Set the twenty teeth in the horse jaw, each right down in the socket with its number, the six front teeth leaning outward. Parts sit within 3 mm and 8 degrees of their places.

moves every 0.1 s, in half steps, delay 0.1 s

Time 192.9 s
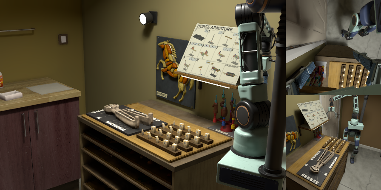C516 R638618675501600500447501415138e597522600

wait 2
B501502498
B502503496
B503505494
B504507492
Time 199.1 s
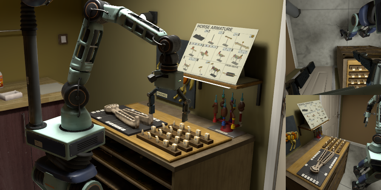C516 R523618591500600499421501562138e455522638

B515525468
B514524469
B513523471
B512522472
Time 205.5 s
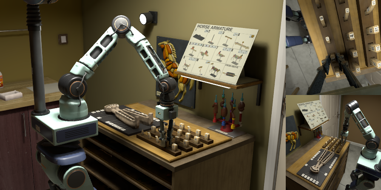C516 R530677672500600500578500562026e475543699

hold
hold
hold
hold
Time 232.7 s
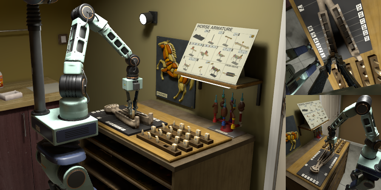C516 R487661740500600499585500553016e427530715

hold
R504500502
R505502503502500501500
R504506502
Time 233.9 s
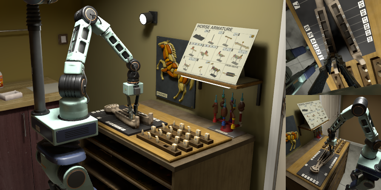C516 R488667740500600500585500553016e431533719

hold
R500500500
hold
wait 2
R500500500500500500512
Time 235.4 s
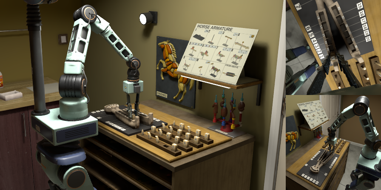C516 R488663740500600500585500553028e430532718

R542462469500496500500
R567476451500494500500
R582492443500492500500
R583504441500490500500
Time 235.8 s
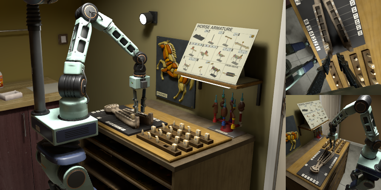C516 R499656732500600500583500555028e433529712

R577522444498490499500
R566540452498492499500
R541550471501494498500
R520550487501496498500
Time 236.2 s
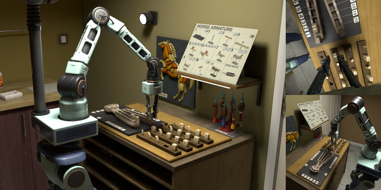C516 R515662721500600500579500561028e446534715

R504538496
R501524498
R500510500
hold
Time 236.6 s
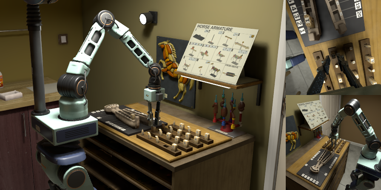C516 R516669719500600500578500562028e452538717

hold
R500516500
R500534500
R500534500
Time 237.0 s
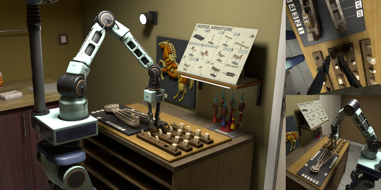C516 R516672719500600500578500562028e453539717

R500524500
R498514499
hold
hold
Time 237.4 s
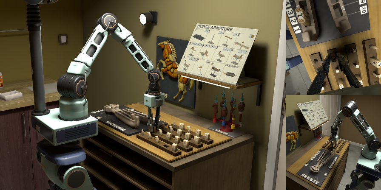C516 R516677719500600500578500562028e456542719

R500498500501500498472
hold
R499500502
hold
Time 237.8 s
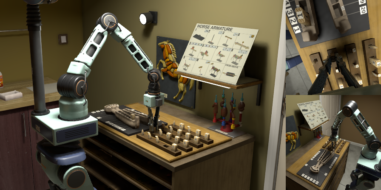C516 R516676719501600500578499562016e456541719

hold
hold
hold
hold
R500488500
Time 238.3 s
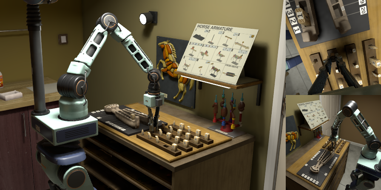C516 R516676720501600500578499562016e456541719

R500472500
R500446500e469478491
R496422503
R485410513499504502500
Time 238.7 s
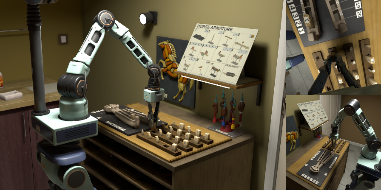C516 R516668720501600500578499562016e452538717

R473408522499506502500
R454424538499506502500
R439442550497506501500
R429470558497508501500
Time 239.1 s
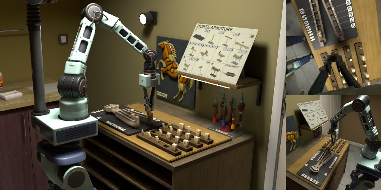C516 R508649726501600500581499559016e439530710

R423488565499508502500
R421502564502506501500
R425512561502506501500
R439524550
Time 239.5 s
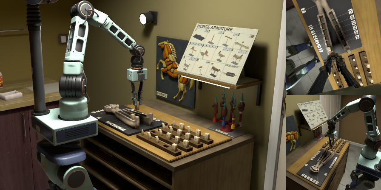C516 R492647740501600500584499554016e428526708

R458534535499502502500
R478544518e494518535
R496548504
R500538500
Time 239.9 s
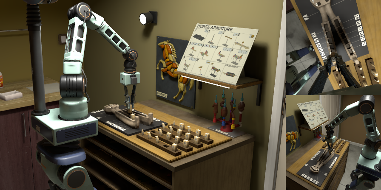C516 R484656747500600499585500553016e424529713

R501522498
R500510500
hold
hold
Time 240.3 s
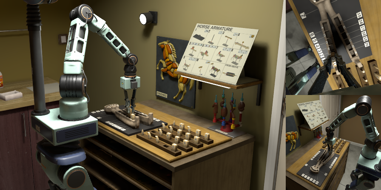C516 R484660747500600500585500553016e426531717

hold
R500504500
R500510500501502498500
R500520500
R499524502
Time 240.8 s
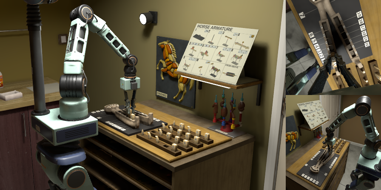C516 R484662747501600500585499552016e426532718

R500522500
R500518500
R500510500
R500504500
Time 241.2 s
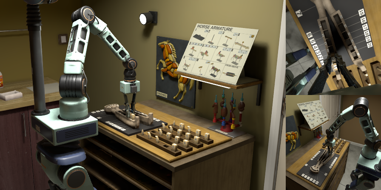C516 R484666747501600500585499552016e427533720

hold
hold
R500502500500500500512
hold
hold
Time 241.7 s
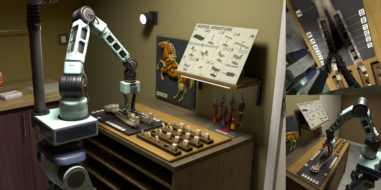C516 R484666747501600500585499552016e427534720

hold
hold
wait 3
R500486500
R503470499
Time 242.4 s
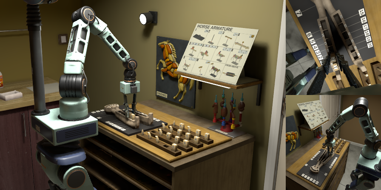C516 R484667747501600500585499552028e427534721

R509458496
R521458488
R553466475
R579480461499498502500
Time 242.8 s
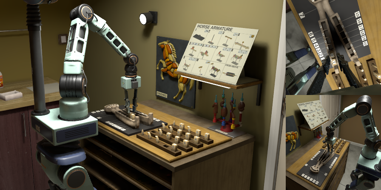C516 R486658745501600500585499552028e426530716

R593492452
R598496451500496500500
R598498451
R599500449501496498500
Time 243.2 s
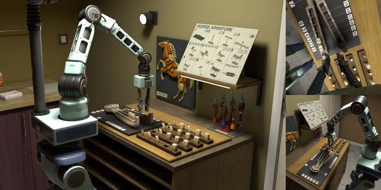C516 R506655736500600500584500554028e438533716

R599502449501496498500
R599500449498496499500
R598500451498496499500e567536504
R598500451501496498500e570538499
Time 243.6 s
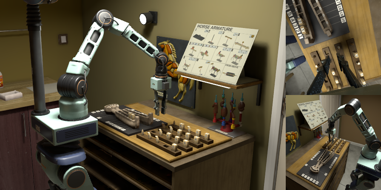C516 R528655724500600500583500556028e453539717

R598500451501496498500
R601500450
R599500449499496497500
R599500449
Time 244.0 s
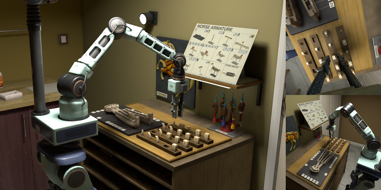C516 R549656713500600500581500559028e470548715

R599502449501496498500
R599506449501496498500
R592520454
R579536461501498498500
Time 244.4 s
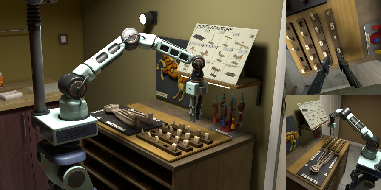C516 R571656701500600499579501561028e487560707

R553548475
R529552487
R513540497
R504524500
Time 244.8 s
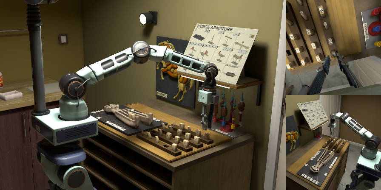C516 R582664695499600500579501562028e498574700

R500512500
hold
hold
hold
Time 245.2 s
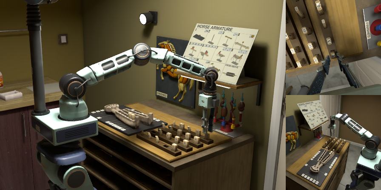C516 R583669694500600500579500562028e498576700

R500516500500498500500
R499532502500496500500
R499536502500496500500
R500526500
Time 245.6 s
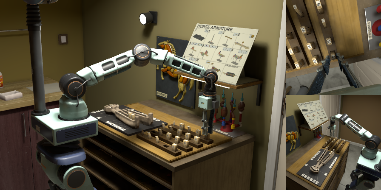C516 R583673695500600500578500563028e499577700

R498514499
R500504500
hold
R500500500500500500472
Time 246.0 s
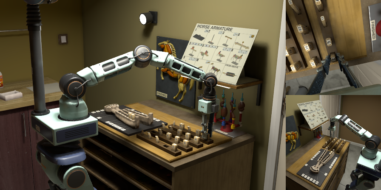C516 R583676695500600500577500564028e499579701

hold
hold
hold
hold
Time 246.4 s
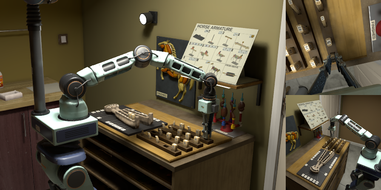C516 R583676695500600500577500564017e499579701

hold
hold
hold
R500486500
R500468500
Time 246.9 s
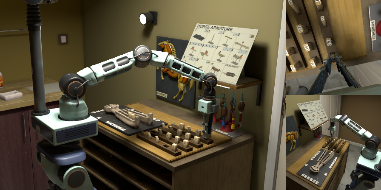C516 R583676695500600500577500564016e499579701

R497440501e487474505
R492418503
R478408513
R460412522
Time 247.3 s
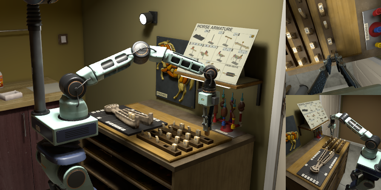C516 R583664695501600500577499564016e497573701

R438428534500502500500
R421448543499504502500
R412472548499504502500
R407488552499504502500
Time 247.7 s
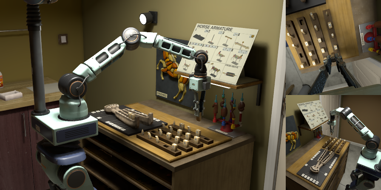C516 R570648702501600500578499562016e484556707

R404496553499504502500e424452536
R408498550499504502500
R407500552499504502500
R405500551498504504500
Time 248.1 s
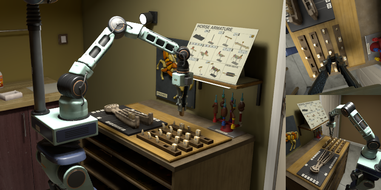C516 R549646714502600500580499560016e466544714

R404500553499504502500
R404500553499504502500
R405500551501504503500
R407500552501504503500
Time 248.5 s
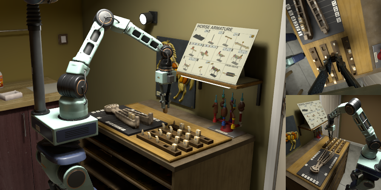C516 R531646724501600500582499558016e450536715

R408500550499504502500
R407500552499504502500
R405500551
R405500551501504503500e444488492
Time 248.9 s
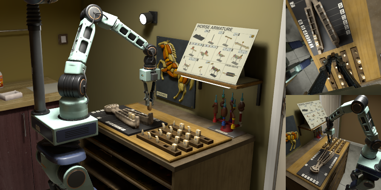C516 R508646737501600500584500555016e436530714

R408504550
R413510549499502502500
R429520540
R446534529500502500500
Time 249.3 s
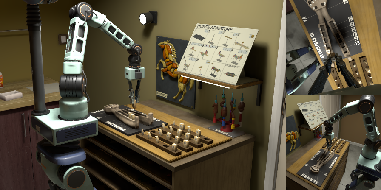C516 R488647749500600500585500553016e425528712

R470546516
R490550506
R502538501
R500524500
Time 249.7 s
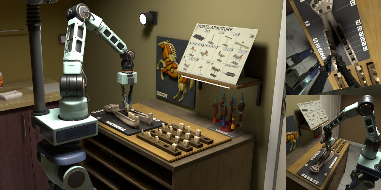C516 R480657753500600499585500552016e423531717

hold
R500502500
hold
hold
R500506500
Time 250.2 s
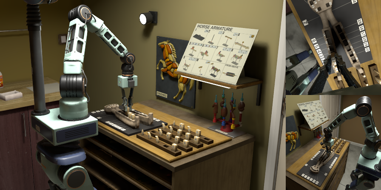C516 R480660753500600500585500552016e424532718

R500512500
R500520500
R500524500
R500524500
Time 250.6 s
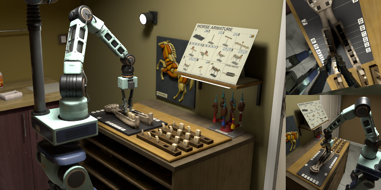C516 R480662753500600499585500552016e424533720

R500518500
R500510500
hold
R500502500
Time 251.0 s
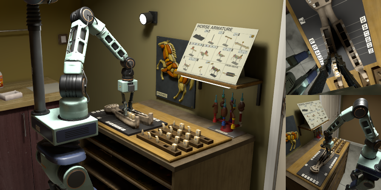C516 R480666753500600500585500552016e426535722

hold
R500502500500498500512
hold
R500502500500500500500
hold
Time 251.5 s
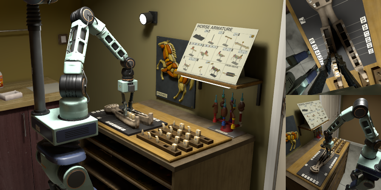C516 R480666753500600500585500553018e426535722

hold
hold
R500486500
R501472498
R504462496
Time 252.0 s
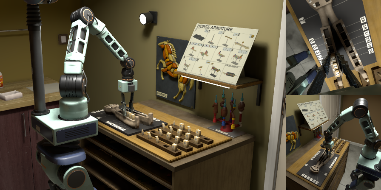C516 R480665753500600500585500553028e425534721

R513458487
R533466465
R554478444500498500500
R568488431
